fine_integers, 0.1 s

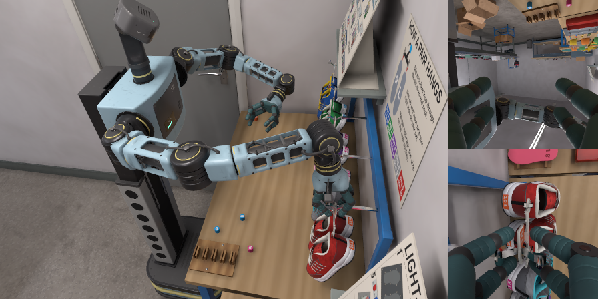R 665 -269 1130, 21 -9 -97, -98 0 -21, 15, tips 19 -17 131, 19 15 131, -19 14 131, -19 -15 131. L 391 148 1054, -40 -88 -25, 91 -42 4, 67, tips 18 42 131, 19 -42 131, -19 -42 131, -19 43 131. Base. Camera 587 -817 1835, -25 69 -67, 96 24 -12
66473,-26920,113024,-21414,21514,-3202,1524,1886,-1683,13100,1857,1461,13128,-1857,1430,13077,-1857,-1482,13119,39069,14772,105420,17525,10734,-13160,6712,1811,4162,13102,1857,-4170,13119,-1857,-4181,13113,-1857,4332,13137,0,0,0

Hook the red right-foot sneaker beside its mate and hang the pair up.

66131,-26721,114120,-21386,21565,-3199,1510,1782,-1628,13098,1857,1448,13133,-1857,1513,13060,-1857,-1495,13134,38466,14433,104785,17747,10244,-12884,4350,1811,2911,13142,1857,-3015,13135,-1857,-3025,13129,-1857,3166,13140,-7,-3,-1
